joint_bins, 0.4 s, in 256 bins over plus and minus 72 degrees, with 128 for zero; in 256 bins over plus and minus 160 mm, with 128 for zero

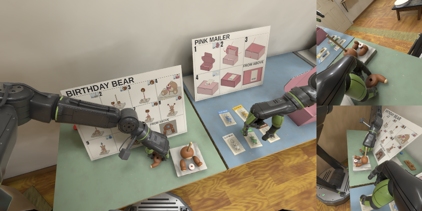R joints 28 74 -33 100 119 -86 -50, 320 -325 164, -41 11 -91, 26 97 0, 28, tips 15 17 125, 15 77 125, 7 43 74, -10 41 66, -21 39 59. L joints 74 29 -114 107 92 -33 -30, 292 1 15, -12 3 -99, 18 98 1, 17, tips 15 -25 124, 15 -69 125, 6 -43 74, -10 -41 65, -21 -39 59. Torso joints 468. Base. Head 0 53. Camera 96 -2 628, 60 0 -80, 0 -100 0

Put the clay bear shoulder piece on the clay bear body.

128 128 128 128 128 128 128 75 128 128 128 128 128 128 128 128 128 128 128 128 128 128 128 130 129 129 131 128 126 130 2 129 123 127 128 134 126 128 128 125 127 128 126 129 128 125 128 128 128 128 128 128
